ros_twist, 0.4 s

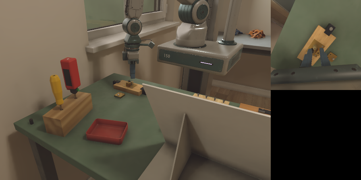R 350 -149 79, 0 0 -100, 72 70 0, 21. Base. Camera 1023 386 426, -71 -55 -45, -61 79 -1

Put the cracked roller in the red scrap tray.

twist: {linear: {x: -0.009, y: 0.000, z: -0.004}, angular: {x: 0.00, y: 0.00, z: -0.04}}
gripper: {position: 0.021}
cmd_vel: {linear: {x: 0.000, y: 0.000}, angular: {z: 0.000}}
